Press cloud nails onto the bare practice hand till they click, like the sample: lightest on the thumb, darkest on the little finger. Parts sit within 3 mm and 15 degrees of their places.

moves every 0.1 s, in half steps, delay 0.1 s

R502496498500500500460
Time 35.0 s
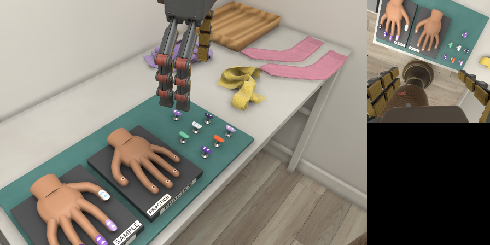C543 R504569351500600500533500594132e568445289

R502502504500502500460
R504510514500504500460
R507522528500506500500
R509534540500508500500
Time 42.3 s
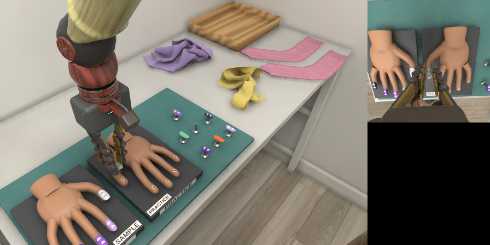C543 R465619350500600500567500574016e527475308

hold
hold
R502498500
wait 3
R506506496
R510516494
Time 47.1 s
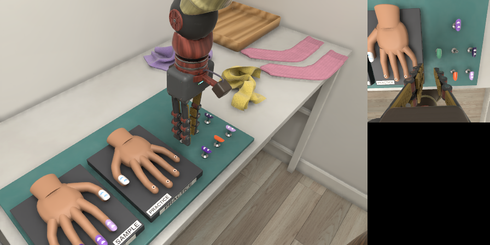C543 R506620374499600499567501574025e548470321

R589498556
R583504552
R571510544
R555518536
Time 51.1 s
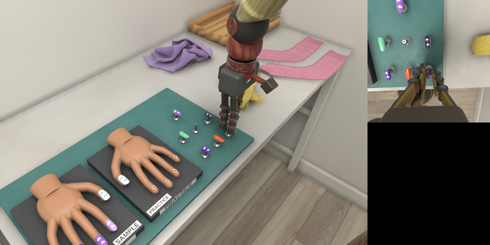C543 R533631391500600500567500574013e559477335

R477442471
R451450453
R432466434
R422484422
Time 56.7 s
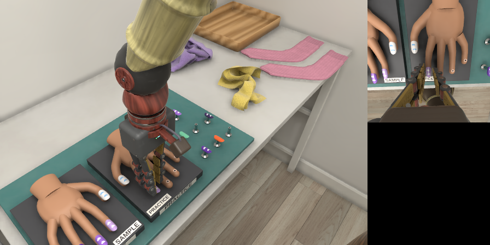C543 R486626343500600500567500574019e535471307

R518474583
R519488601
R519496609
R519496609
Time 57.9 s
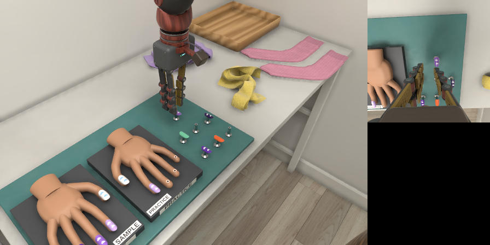C543 R496621402500600499567501574025e542484336

R506518516
R502512504
R500504498
R500500498
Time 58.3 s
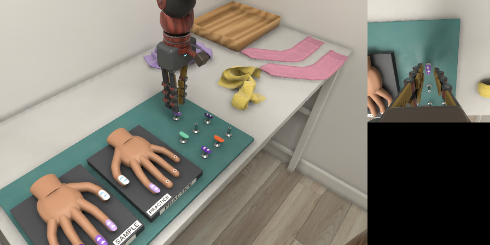C543 R497626407500600499567500574025e542488340

hold
hold
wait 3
R502494496
hold
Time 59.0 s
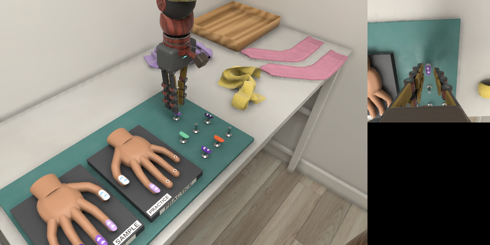C543 R497626408500600500567500574025e542489340

R500496496
hold
hold
R502506498
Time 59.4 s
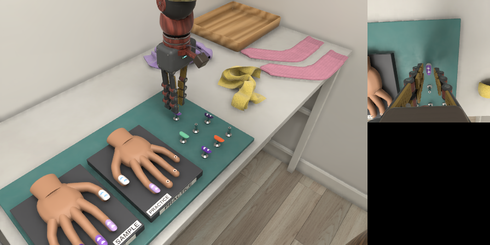C543 R497626407500600500567500574025e542489340

R502514496
R502518496
R500516496
R500512496
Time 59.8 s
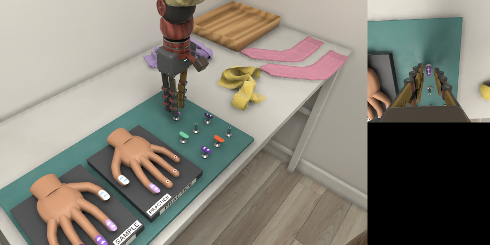C543 R497629407500600500567500574025e541490341

R500506498
hold
hold
R502496498500500500475
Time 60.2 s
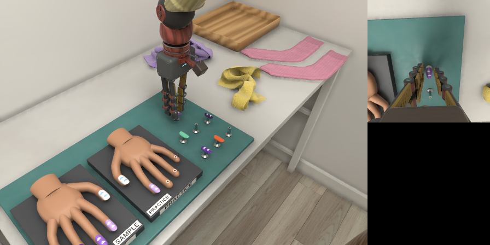C543 R497631407500600500567500574025e541492342

hold
hold
hold
hold
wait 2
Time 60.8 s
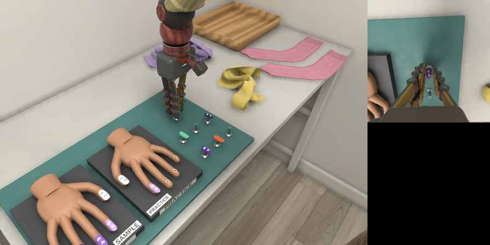C543 R497631407500600500567500574015e541492342

hold
hold
hold
hold
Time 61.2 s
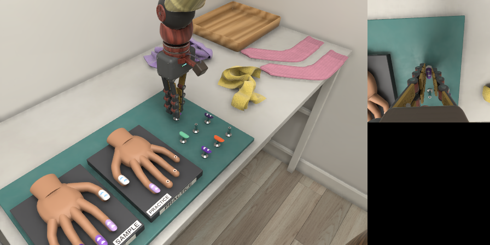C543 R497632407500600500567500574014e541492342

hold
R500482498
R500466494
R499446480
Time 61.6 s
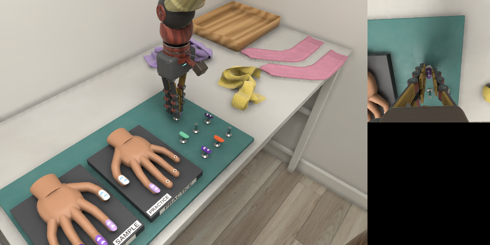C543 R497631407500600500567500574014e541491342

R499440458
R496450428
R493468402
R489486388
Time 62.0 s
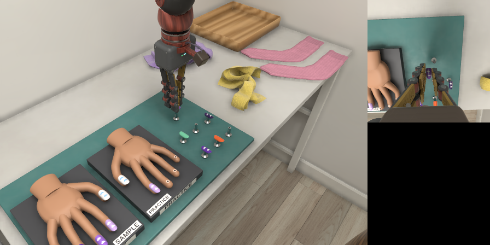C543 R496620399500600500567500574014e543482334

R489494386
R489498386
R491496386
R491496392
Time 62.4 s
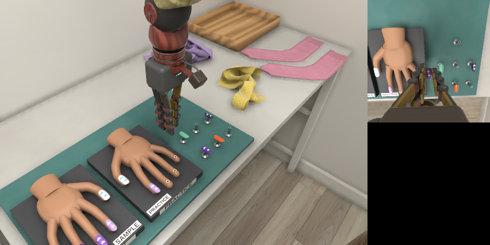C543 R493619376500600501567499574014e542473321

R493496400
R492498416
R494498432
R497496454
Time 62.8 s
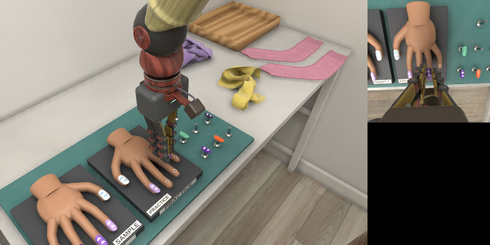C543 R491619355500600501567499574014e541468311

R501496472
R500498486
R500498492
hold
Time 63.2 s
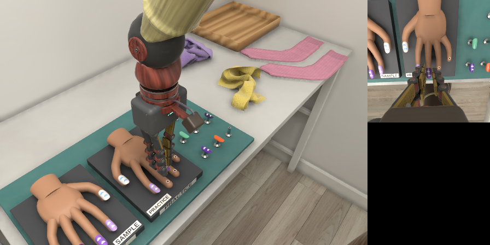C543 R491619348500600500567500574014e541467307

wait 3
R502496500
hold
R502498500
R502498500
hold
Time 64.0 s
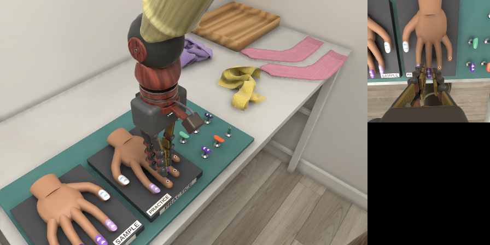C543 R491619348500600500567500574014e541467307

hold
R506506496
R510516492e488508508
R512526490e484512510
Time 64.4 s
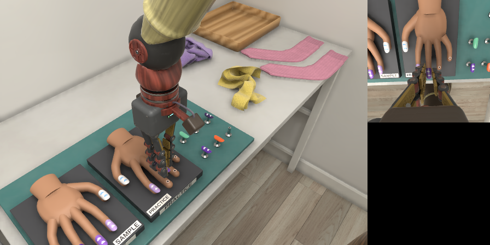C543 R491620348500600500567500574014e541467308

R510526490502500502500
R510526490
R506520494
R504514496
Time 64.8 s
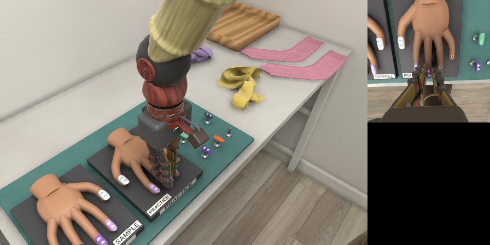C543 R493626347500600500567500574014e539469309

R502510498
R502510500
R502516500
R502524500
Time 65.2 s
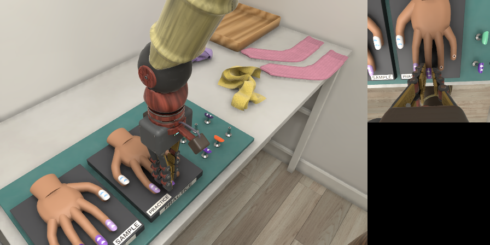C543 R493628346500600500567500574014e538471310

R502530500
R502530500
R502526500
hold
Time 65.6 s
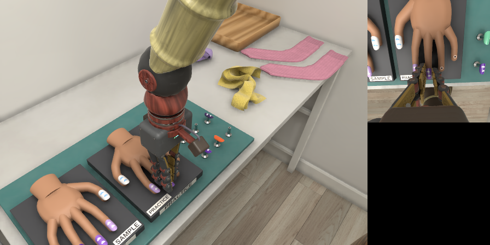C543 R493630346500600501567500574014e536472311

R502524500
R502514500
R502506500
R502498500
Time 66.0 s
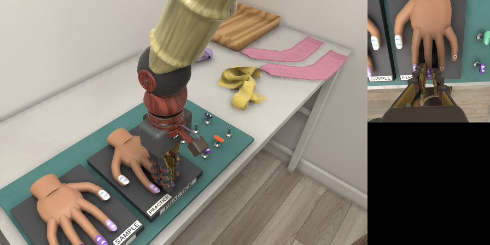C543 R493630346500600500567500574014e536473311

R502492500
hold
hold
R502492500500500500510
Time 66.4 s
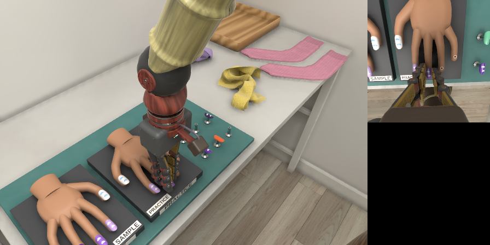C543 R493630346500600500567500574014e537472310

R502492500500500500506
hold
hold
hold
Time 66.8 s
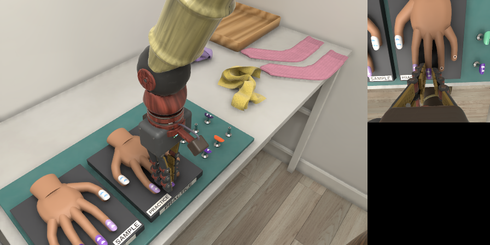C543 R493629347500600500567500574020e537471310

hold
R500490498
R500476498
R510462508500500500505
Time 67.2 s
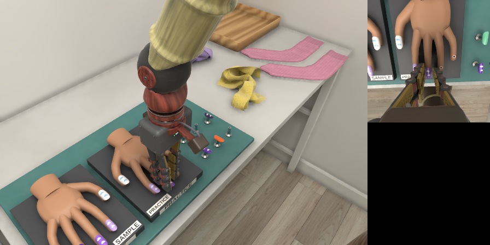C543 R493628347500600500567500574020e538471310

R525452525
R545458547
R562474570
R570492580
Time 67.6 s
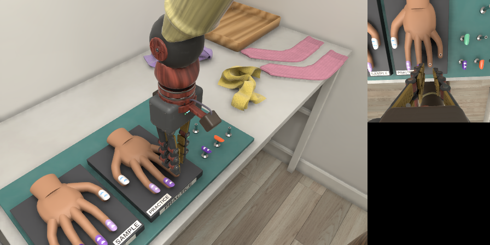C543 R499620353500600500567500574020e544466310

R568502580
R560510568
R549518551
R533522533
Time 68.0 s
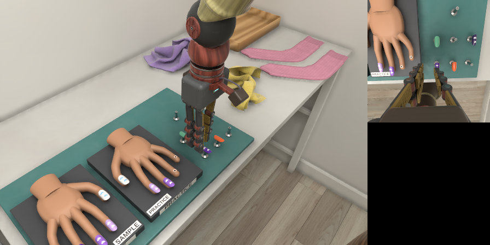C543 R513621369499600499567501574025e551467318

R518522516
R506514504
R502506500
hold
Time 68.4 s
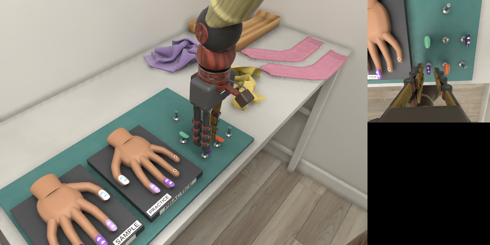C543 R516626373500600500567500574025e551471323

R502498498
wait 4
R500498496
hold
hold
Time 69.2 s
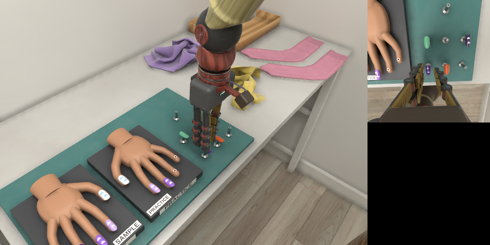C543 R516626373500600500567500574025e551471323

hold
R502506496
R500514496
R500518496
R500516498
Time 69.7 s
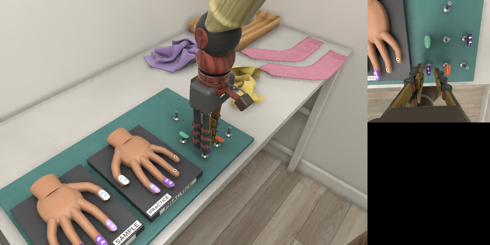C543 R516628372500600500567500574025e550472324

R502512498
R502506498
hold
R500498496
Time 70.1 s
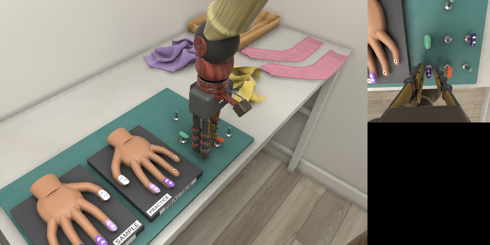C543 R516631372500600500567500574025e549474325

R500498498500500500475
R502498498
hold
hold
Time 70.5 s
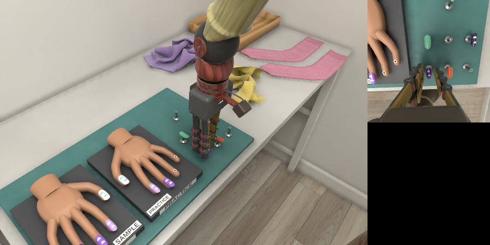C543 R516632372500600500567500574025e549474326

hold
hold
hold
hold
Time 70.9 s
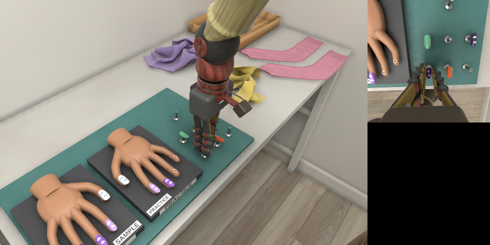C543 R516632372500600500567500574014e549474326

hold
hold
hold
hold
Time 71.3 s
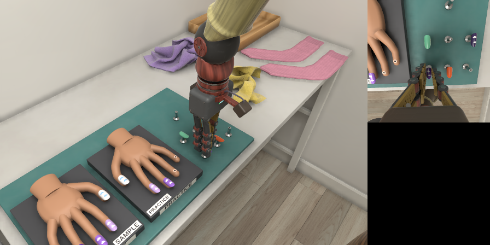C543 R516632372500600500567500574013e549474326

R500486498
R500472496
R494454492
R484446484
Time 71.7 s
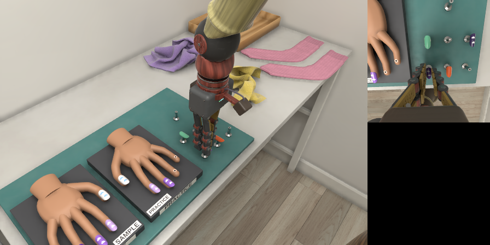C543 R516629372500600500567500574013e550473324

R461450467
R441462450
R435478446500500500500
R439490450
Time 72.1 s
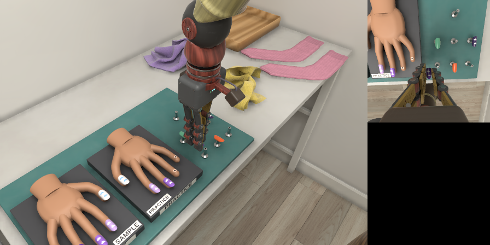C543 R508620366500600500567500574013e549467317

R451496459
R461496467
R475496475
R484496484
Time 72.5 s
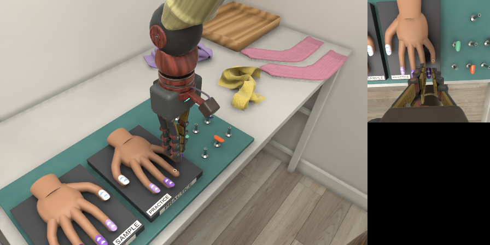C543 R497619358500600500567499574013e544467312

R492498490
hold
hold
hold
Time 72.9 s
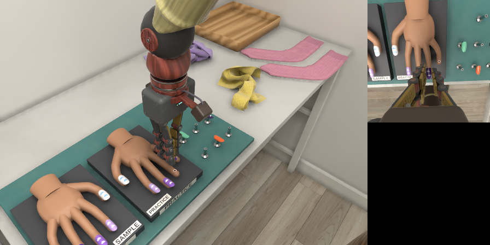C543 R494619356500600500567500574013e542467311

hold
R506506494
R508516492
R512526490
R510528490
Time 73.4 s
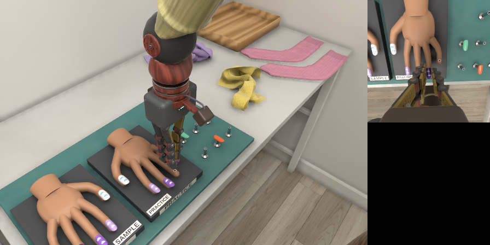C543 R495622355500600500567500574013e542468312

R510526490
R506518494
R504512496
R502508498
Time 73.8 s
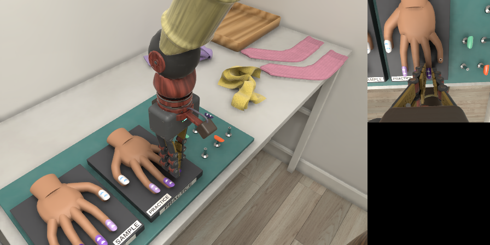C543 R497627354500600500567500574013e540471313

R500512498
R500516498
R500524498
R500532498
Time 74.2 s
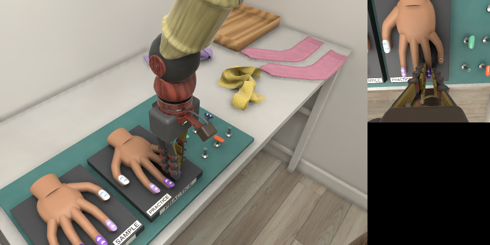C543 R497629354500600500567500574013e539472314

R500532498
hold
hold
hold
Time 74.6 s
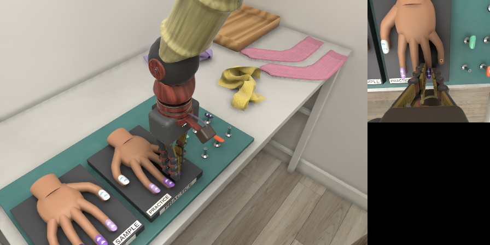C543 R497630354501600501567499574013e538473315

R502516498
R502506498
R502500498
R502494498
hold
